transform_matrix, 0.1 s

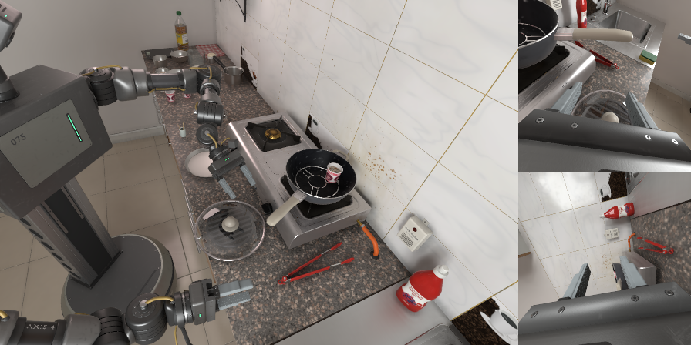R 777 -120 244, 77 64 -7, -4 -6 -100, 55. L 629 200 197, 77 -34 -54, -41 -91 -1, 79. Camera 862 -353 866, -22 68 -70, 93 36 6
right matrix: 0.639 -0.039 0.768 0.777 -0.769 -0.056 0.637 -0.120 0.018 -0.998 -0.066 0.244; gripper: 0.055
left matrix: 0.492 -0.410 0.768 0.629 -0.229 -0.912 -0.341 0.200 0.840 -0.008 -0.543 0.197; gripper: 0.079

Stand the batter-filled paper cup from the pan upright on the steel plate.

right matrix: 0.639 -0.039 0.768 0.777 -0.769 -0.055 0.637 -0.120 0.017 -0.998 -0.066 0.244
left matrix: 0.497 -0.287 0.819 0.663 -0.164 -0.958 -0.236 0.228 0.852 -0.017 -0.524 0.234; gripper: 0.083
